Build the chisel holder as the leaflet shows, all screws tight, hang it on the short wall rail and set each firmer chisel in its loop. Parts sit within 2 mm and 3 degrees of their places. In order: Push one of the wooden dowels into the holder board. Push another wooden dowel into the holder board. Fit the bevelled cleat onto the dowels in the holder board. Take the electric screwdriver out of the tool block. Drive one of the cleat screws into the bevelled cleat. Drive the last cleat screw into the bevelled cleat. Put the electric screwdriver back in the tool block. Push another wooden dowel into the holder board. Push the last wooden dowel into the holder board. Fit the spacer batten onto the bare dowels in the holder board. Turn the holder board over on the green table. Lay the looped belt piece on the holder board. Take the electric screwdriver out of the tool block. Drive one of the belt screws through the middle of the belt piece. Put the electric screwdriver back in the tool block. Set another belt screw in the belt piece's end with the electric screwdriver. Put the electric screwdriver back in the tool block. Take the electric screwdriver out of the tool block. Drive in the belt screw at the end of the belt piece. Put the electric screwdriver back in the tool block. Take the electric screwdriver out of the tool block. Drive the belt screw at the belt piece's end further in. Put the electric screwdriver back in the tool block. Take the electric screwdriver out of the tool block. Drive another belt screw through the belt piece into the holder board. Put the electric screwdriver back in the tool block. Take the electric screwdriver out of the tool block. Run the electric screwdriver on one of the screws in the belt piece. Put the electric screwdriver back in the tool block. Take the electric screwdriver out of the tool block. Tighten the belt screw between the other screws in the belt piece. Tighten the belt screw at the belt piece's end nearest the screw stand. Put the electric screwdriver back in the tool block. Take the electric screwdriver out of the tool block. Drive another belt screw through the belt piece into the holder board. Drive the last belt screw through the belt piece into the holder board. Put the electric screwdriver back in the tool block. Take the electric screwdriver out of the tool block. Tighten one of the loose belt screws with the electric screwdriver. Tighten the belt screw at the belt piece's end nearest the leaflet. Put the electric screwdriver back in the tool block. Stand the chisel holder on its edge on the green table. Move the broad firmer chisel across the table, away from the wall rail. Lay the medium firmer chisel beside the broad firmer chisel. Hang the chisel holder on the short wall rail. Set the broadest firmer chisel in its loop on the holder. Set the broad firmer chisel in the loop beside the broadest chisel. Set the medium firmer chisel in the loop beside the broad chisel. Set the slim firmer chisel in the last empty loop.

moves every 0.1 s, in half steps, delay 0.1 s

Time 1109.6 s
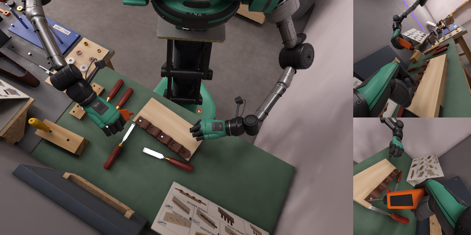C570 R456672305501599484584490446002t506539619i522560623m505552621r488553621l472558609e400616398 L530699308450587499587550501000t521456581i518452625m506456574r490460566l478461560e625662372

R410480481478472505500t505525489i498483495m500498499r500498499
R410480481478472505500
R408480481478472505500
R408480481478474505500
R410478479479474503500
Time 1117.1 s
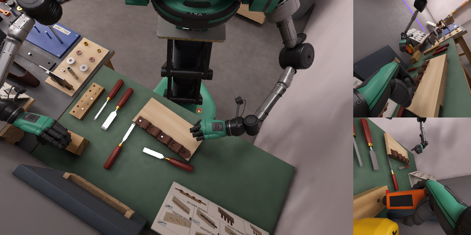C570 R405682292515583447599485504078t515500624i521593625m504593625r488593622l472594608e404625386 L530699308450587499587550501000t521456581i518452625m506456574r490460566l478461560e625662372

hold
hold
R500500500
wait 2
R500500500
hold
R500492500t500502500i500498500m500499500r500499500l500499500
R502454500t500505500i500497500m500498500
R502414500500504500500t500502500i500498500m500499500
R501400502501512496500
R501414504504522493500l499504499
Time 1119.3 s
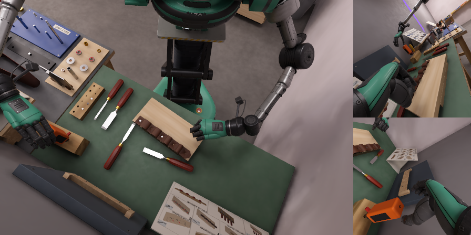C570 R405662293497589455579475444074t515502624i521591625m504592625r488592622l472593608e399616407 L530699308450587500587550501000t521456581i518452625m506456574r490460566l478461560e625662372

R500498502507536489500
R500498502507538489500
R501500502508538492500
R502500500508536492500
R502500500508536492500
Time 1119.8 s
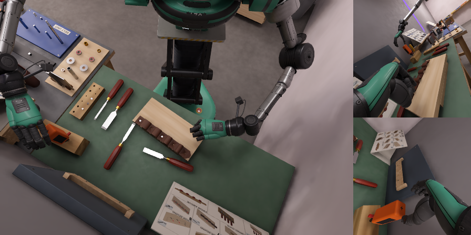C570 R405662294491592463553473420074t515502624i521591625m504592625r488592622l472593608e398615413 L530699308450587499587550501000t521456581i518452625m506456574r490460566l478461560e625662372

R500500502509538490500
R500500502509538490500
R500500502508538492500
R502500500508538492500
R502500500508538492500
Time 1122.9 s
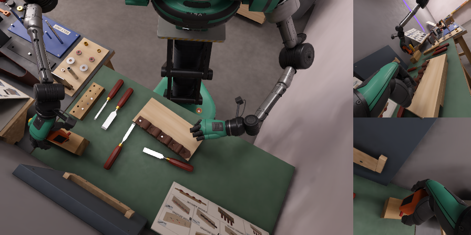C570 R404685296500600502432501427074t515502624i521591625m504592625r488592622l472593608e401621395 L530699308450587499587550501000t521456581i518452625m506456574r490460566l478461560e625662372

hold
hold
Ri500494500m500495500r500496500l500495501
hold
Ri500494500m500495500r500496500l500495501
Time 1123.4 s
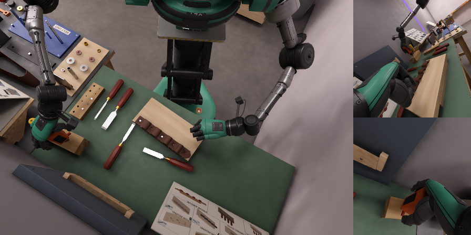C570 R404687296500600502432501427073t515502624i521589625m504590625r488591622l473591609e401622395 L530699308450587499587550501000t521456581i518452625m506456574r490460566l478461560e625662372

Ri500495500m500495500r500496500l499500499
Ri500495500m500495500r500496500l499502499
Ri500495500m500495500r500496500l499503498
Ri500495500m500495500r500495500l499503498
Ri500495500m500495500r500495500l499503498
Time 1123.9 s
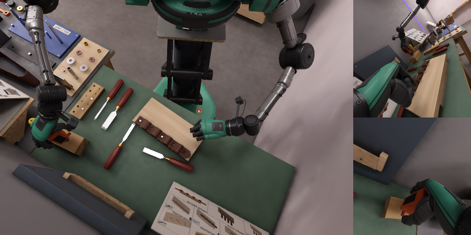C570 R404687296500600502432501427064t515502624i521580625m504582625r488585622l473582611e401622395 L530699308450587499587550501000t521456581i518452625m506456574r490460566l478461560e625662372

Ri500495500m500495500r500495500l499508498
Ri500495500m500495500r500495500
Ri500495500m500496500r500495500
Ri500495500m500496500r500494500
Ri500501500m500496500r500494499
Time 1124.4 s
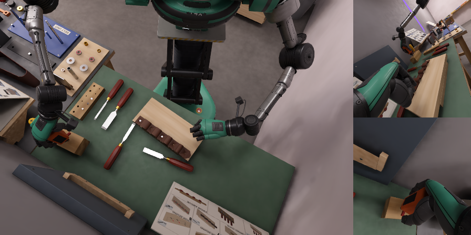C570 R404687296500600502432501427056t515502624i521573625m504574625r488577622l472590609e401622395 L530699308450587499587550501000t521456581i518452625m506456574r490460566l478461560e625662372

Ri500501500m500496500r500494499
Rt500508500i500495499m500499500r500494500
Rt501526498i499486497m500495498r500498500l500499500
Rt502541493i499479494m500490496r500495499
Rt502537492i499476492m501487495r500491497l500498501
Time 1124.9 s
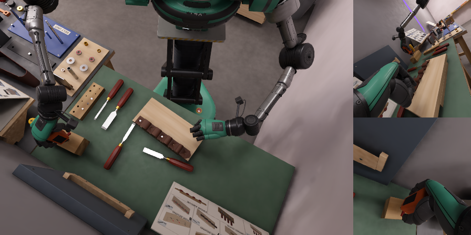C570 R404687296499600501432501427045t516511624i521571625m504571625r488570622l472590609e401622395 L530699308450587499587550501000t521456581i518452625m506456574r490460566l478461560e625662372

Rt502535489i499471491m501482495l500497501
R502482500i500469490m501481495r501492498
R502450500i500469490l500499500
R502438500r501493498
R502454500
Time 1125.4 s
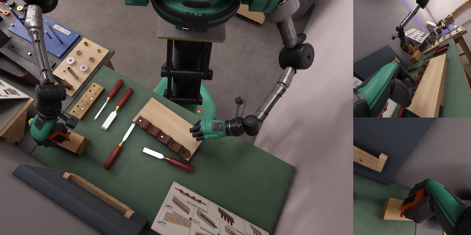C570 R404684296499600501432500427036t516517624i522568626m504568626r488568621l472586610e401621396 L530699308450587500587550501000t521456581i518452625m506456574r490460566l478461560e625662372

hold
R502496500
hold
Rt500536488i502470488r500494499l500499500
hold
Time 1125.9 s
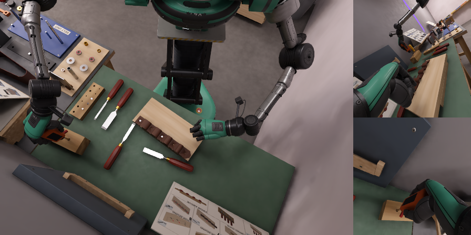C570 R404679296499600501432500427035t517518624i517569626m504567626r488566621l472587610e401620396 L530699308450587500587550501000t521456581i518452625m506456574r490460566l478461560e625662372

hold
R503452503502498499500t498536488i505469488r501495499l500499500
R504412507500494498500
R504414519500480498500t497537488i501470488m501484493r501493498
R504456534500468500500t500538488i494477491
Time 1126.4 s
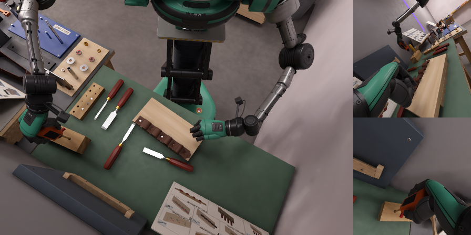C570 R405670296500600501433501426034t515516624i527564626m504567626r488566622l472585610e400618398 L530699308450587500587550501000t521456581i518452625m506456574r490460566l478461560e625662372

R504486538500462500500i493488495m501482492r501491497l500499500
R504500538500460498500
R504504536500460498500t502537488i496485494
R506506536499460498500
R506506536498462500500e499492549
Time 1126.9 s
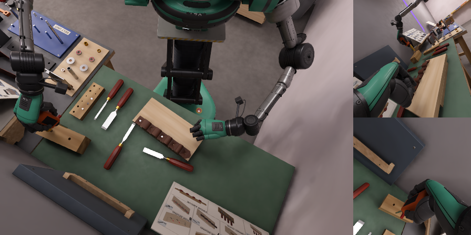C570 R406666305500600501461501408031t514517624i523559624m503567626r487564621l472584610e398615411 L530699308450587500587550501000t521456581i518452625m506456574r490460566l478461560e625662372

R506506538500462500500e500496545
R506504536500460498500e502496544
R506502536499460498500e504496538
R506506538498460500500
R506506538500460500500t503537488i497484493
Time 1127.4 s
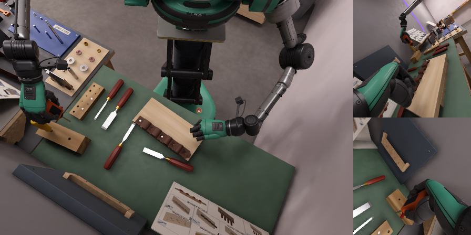C570 R407668314500600500496500400031t514517624i523559624m503567626r487564621l472584610e399613423 L530699308450587499587550501000t521456581i518452625m506456574r490460566l478461560e625662372

R506506538500460500500
R506506536500460500500
R506506536500460498500
R506506538500460498500
R506504538500460500500
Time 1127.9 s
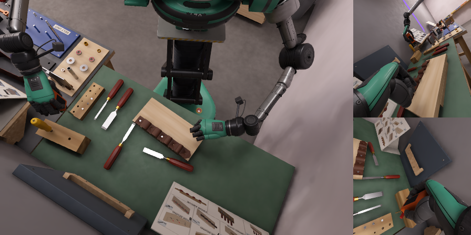C570 R409670324501600499531499405031t515517624i523559624m503567626r488564621l472584610e400612430 L530699308450587500587550501000t521456581i518452625m506456574r490460566l478461560e625662372

R504504538500460500500
R506506538500460500500m502482491
R506508536498462500500
R505520532500468500500
R502530525500474500500
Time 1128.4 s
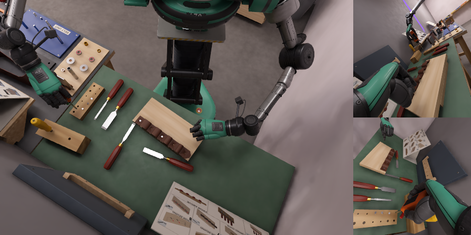C570 R411672334501600499563498422030t515517624i522559624m502566625r488564621l472584610e401613433 L530699308450587500587550501000t521456581i518452625m506456574r490460566l478461560e625662372

R503524515500484498500
hold
hold
hold
hold
R504508501
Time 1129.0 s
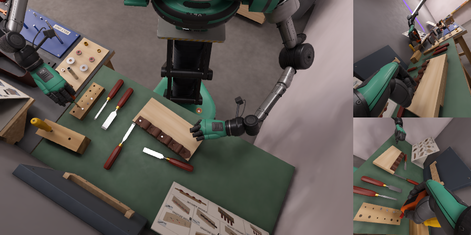C570 R411677337503600499572497430030t515517624i522559624m502566625r488563621l472584610e401613433 L530699308450587499587550501000t521456581i518452625m506456574r490460566l478461560e625662372

R506516499502500500500
R506512501
Rm503481491r501494498
R502498500
hold
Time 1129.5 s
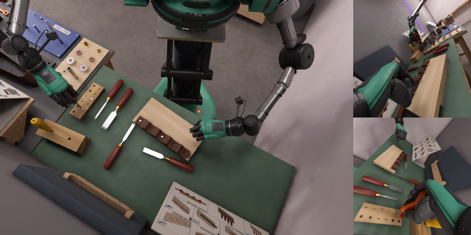C570 R412679337503600500572498430030t515517624i522559624m503566625r488563621l472584610e401613432 L530699308450587500587550501000t521456581i518452625m506456574r490460566l478461560e625662372

hold
hold
hold
R502498499
hold
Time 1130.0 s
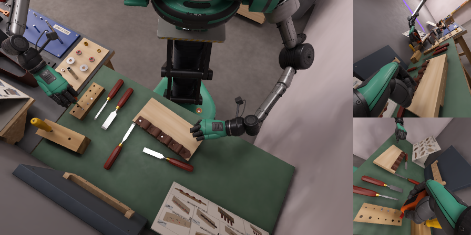C570 R412679337503600500572498430031t515517624i522559624m504567625r488563621l472584610e401613432 L530699308450587499587550501000t521456581i518452625m506456574r490460566l478461560e625662372

hold
hold
hold
hold
hold
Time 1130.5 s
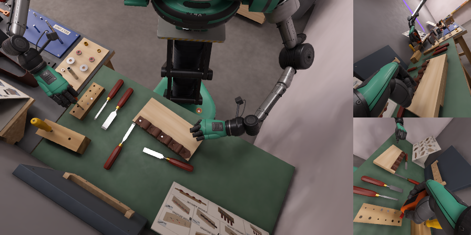C570 R412679337503600500572498430031t515517624i522559624m504567625r488563621l472584610e401613432 L530699308450587499587550501000t521456581i518452625m506456574r490460566l478461560e625662372

hold
R502500500
R502502500
R501504502
R500506502
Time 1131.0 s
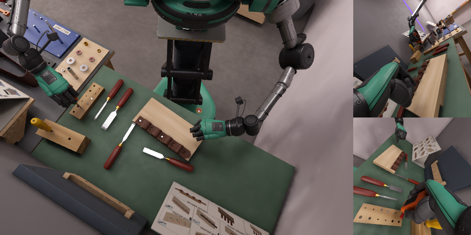C570 R412680337502600500572498430031t515517624i522559624m504567625r488563621l472584610e401613432 L530699308450587499587550501000t521456581i518452625m506456574r490460566l478461560e625662372

hold
hold
hold
hold
hold
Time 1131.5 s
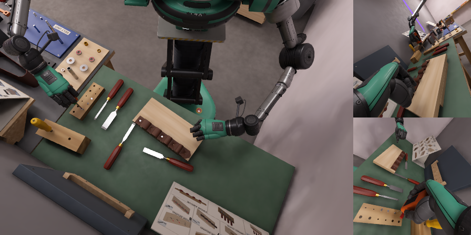C570 R412680337502600500572498430031t515517624i522559624m504566625r488563621l472584610e401613432 L530699308450587499587550501000t521456581i518452625m506456574r490460566l478461560e625662372

R500498500
R500492502t503538488i497485494m501481490
R500486500
R500478500
R500468502499500498500
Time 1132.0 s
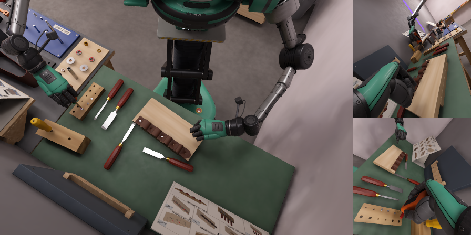C570 R412678337503600500572498430031t516517624i521559624m504566625r488563621l472584610e401613432 L530699308450587500587550501000t521456581i518452625m506456574r490460566l478461560e625662372

R497464505499500494500e502506509
R497474503
hold
R500496500
hold
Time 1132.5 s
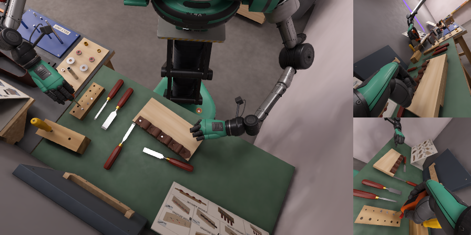C570 R412673337506600500572496430031t516517624i521559624m504566625r488562621l472584610e401614434 L530699308450587499587550501000t521456581i518452625m506456574r490460566l478461560e625662372

hold
R476510505499500487500
R451524509500500473500
R438532512499500467500
R442532511497500469500
R463518508498500481500
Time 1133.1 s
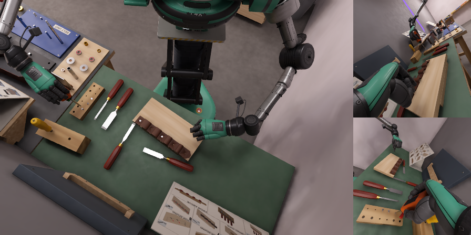C570 R405677339521598499570485431031t516517624i521559624m504566625r488562621l472584610e400615430 L530699308450587499587550501000t521456581i518452625m506456574r490460566l478461560e625662372

R487504503t501538487i499486494r500496499
hold
hold
hold
hold
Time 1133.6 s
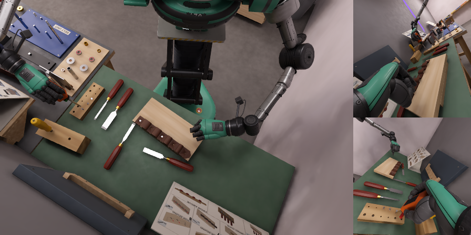C570 R400680340529596499569478431031t516517624i521559624m505566625r487562621l472584610e400616427 L530699308450587499587550501000t521456581i518452625m506456574r490460566l478461560e625662372

R504496491
R510494484
R509494486
hold
hold
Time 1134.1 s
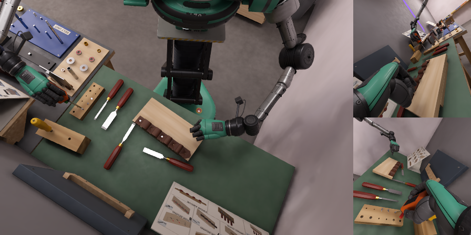C570 R401680338529596499569478431031t516517624i521559624m505567625r487562621l472584610e399616426 L530699308450587499587550501000t521456581i518452625m506456574r490460566l478461560e625662372

Rt500537488i499486495m500480490r501495499
hold
hold
R502498500
R502500499t499537488m503480490r501494498
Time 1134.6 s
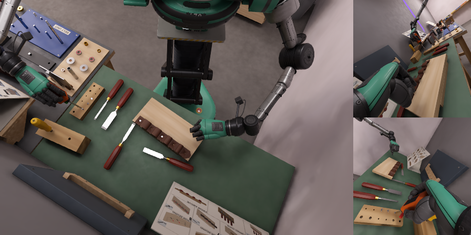C570 R401680338529596499569478431030t516517624i521559624m502566625r487562621l472584610e399616426 L530699308450587499587550501000t521456581i518452625m506456574r490460566l478461560e625662372

R502502500
R502502500
R504504501
R504506501
hold
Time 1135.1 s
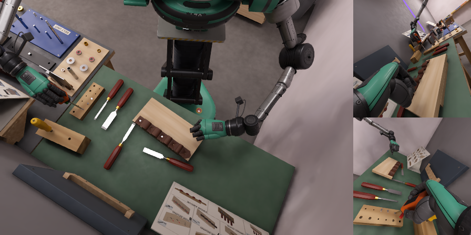C570 R402680337529596498569478431030t516517624i521559624m503566625r488562621l472584610e399616426 L530699308450587499587550501000t521456581i518452625m506456574r490460566l478461560e625662372

hold
hold
hold
hold
R500498500t498538488i499487495
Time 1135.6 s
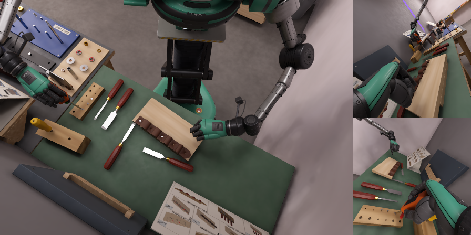C570 R402680337529596498569478431030t516517624i521559624m503566625r488562621l472584610e399616426 L530699308450587499587550501000t521456581i518452625m506456574r490460566l478461560e625662372

R498492501
R496488501
R500482502500500502500
R520478501501500513500
R543474502502500525500
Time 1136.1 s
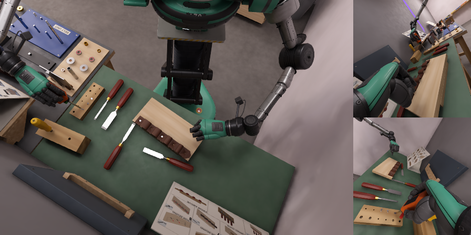C570 R401679338529596499569479431030t515517624i521559624m503566625r488562621l472584610e400616426 L530699308450587500587550501000t521456581i518452625m506456574r490460566l478461560e625662372

R555472500501500533500
R553474500501500533500
R533482499499500520500
hold
hold
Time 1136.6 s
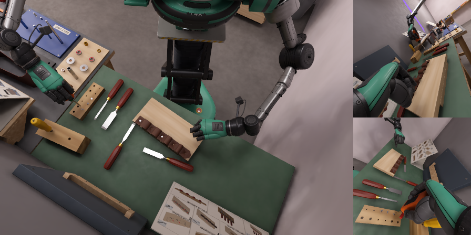C570 R412673338505600500572496431030t515517624i521559624m503566625r488562621l472584610e401613433 L531699308450587499587550501000t521456581i518452625m506456574r490460566l478461560e625662372

hold
hold
R502496500
hold
hold
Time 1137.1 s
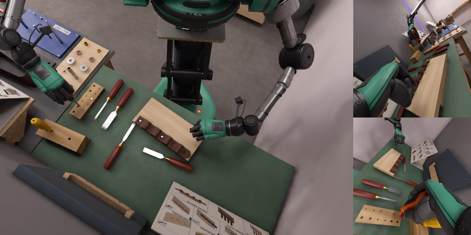C570 R411673337505600500572496430030t515517624i521559624m503566625r488562621l472584610e401613433 L530699308450587499587550501000t521456581i518452625m506456574r490460566l478461560e625662372

R478508499503500488500t498538487i499488495
R455520498506500475500
R445526498505500468500
R445526498505500468500
R445524498505498468500
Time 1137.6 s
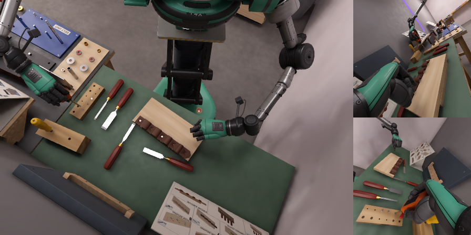C570 R405677337520598503571487430030t515517624i521559624m503566625r488562621l472584610e400615428 L530699308450587499587550501000t521456581i518452625m506456574r490460566l478461560e625662372

R451522497505498470500
R470514497504500482500
hold
Rt498538487i499489496m502479489
hold
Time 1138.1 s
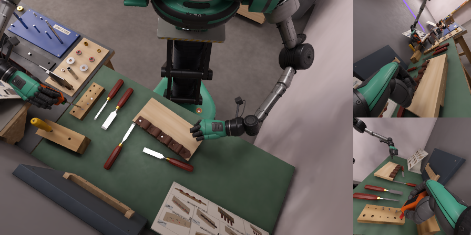C570 R396681337540592506567475430030t515517624i521558624m503566625r488562621l472584610e398617415 L530699308450587500587550501000t521456581i518452625m506456574r490460566l478461560e625662372

R500496502
Rm500480490
hold
hold
R508494492
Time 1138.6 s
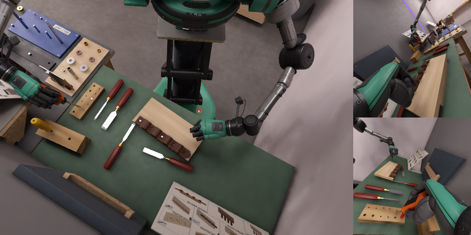C570 R396681337539592506567476430031t513517624i521558624m504566625r488563622l472584610e398617416 L530699308450587499587550501000t521456581i518452625m506456574r490460566l478461560e625662372

R511492486
R511494488
Rt501538487i499490496
hold
R500498500498500500500
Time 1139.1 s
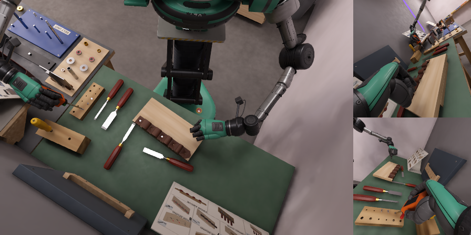C570 R397681335539592506567476430031t513517624i521558624m504566625r488563622l472584610e398617415 L530699308450587500587550501000t521456581i518452625m506456574r490460566l478461560e625662372

hold
hold
hold
R502496500
R502496499
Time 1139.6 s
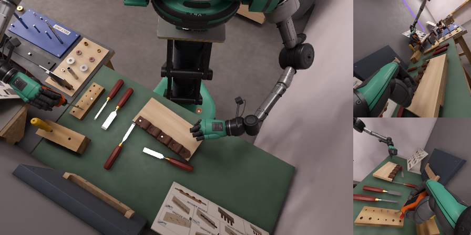C570 R397681335539592506567476430030t514517624i521558624m504566625r488563622l472584610e398617415 L530699308450587499587550501000t521456581i518452625m506456574r490460566l478461560e625662372

R502498499
R502502500
R504504501t502538487
R504504501
hold
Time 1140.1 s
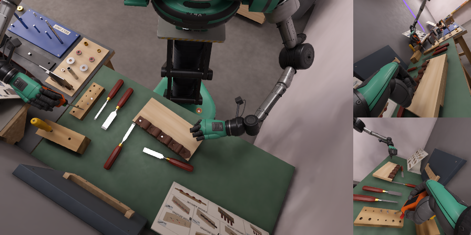C570 R398681335539592505567475430030t514517624i521558624m504566625r488563622l472584610e398617415 L530699308450587499587550501000t521456581i518452625m506456574r490460566l478461560e625662372

hold
hold
hold
hold
R500496500
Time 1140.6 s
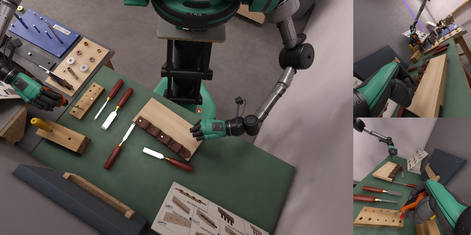C570 R398681335539592505567475430030t514517624i521558624m504566625r488563621l472584610e398617415 L530699308450587499587550501000t521456581i518452625m506456574r490460566l478461560e625662372

R496490499
R494484499
R498480501500500502500
R517480506499500514500
R539480509496500526500
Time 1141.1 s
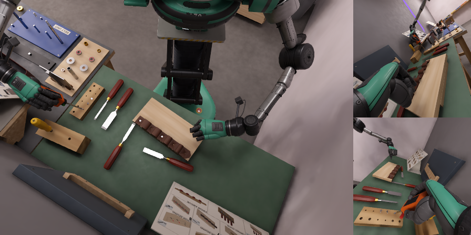C570 R397679335539592505567476430030t514517624i521558624m504566625r488563621l472584610e398617415 L530699308450587500587550501000t521456581i518452625m506456574r490460566l478461560e625662372

R551478512493502531500e505496569
R553476512492502533500t502538488m501479489r501493497
R551476510492502533500
R547480509495500530500
R531486507496500518500
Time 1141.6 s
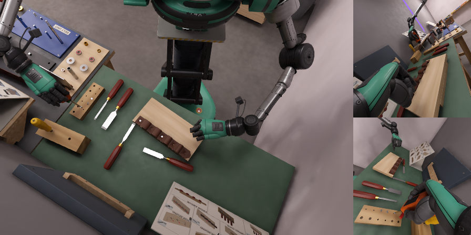C570 R408675337513599501571492430030t515517624i521558624m503566625r488562621l472584610e400615431 L530699308450587499587550501000t521456581i518452625m506456574r490460566l478461560e625662372

hold
hold
hold
hold
hold
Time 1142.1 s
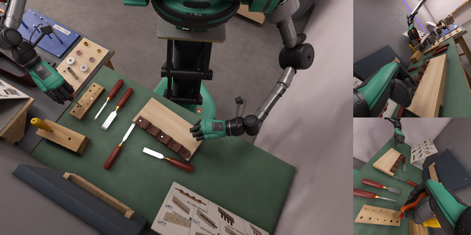C570 R411673338505600499571496430030t516517624i521558624m503566625r488562621l472584610e401614434 L530699308450587499587550501000t521456581i518452625m506456574r490460566l478461560e625662372

R501510478514500501500
R500522455528498502500
R501530441534498502500
R502528445533500501500
R503516468520500503500
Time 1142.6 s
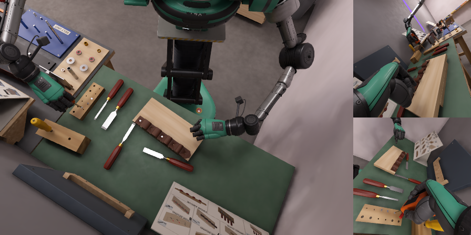C570 R411678331505599515572507431030t516517624i521558624m503566624r488562621l472584610e399615419 L530699308450587499587550501000t521456581i518452625m506456574r490460566l478461560e625662372

R502504490
hold
hold
R500496500
hold
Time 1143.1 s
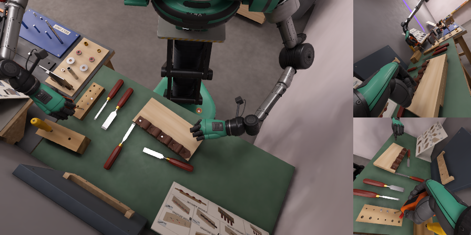C570 R412680327504597524572514432030t516517624i521558624m503566624r488562621l472584610e398616411 L530699308450587499587550501000t521456581i518452625m506456574r490460566l478461560e625662372

hold
Rt500538487r500494498
hold
hold
hold
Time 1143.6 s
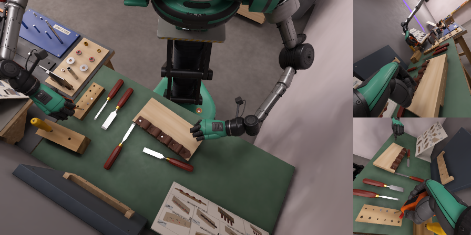C570 R412680327504597524572514432030t516517624i521558624m503566625r487562621l472584610e398616411 L530699308450587499587550501000t521456581i518452625m506456574r490460566l478461560e625662372

R501496502
hold
hold
hold
R500500500t499538488i500491497
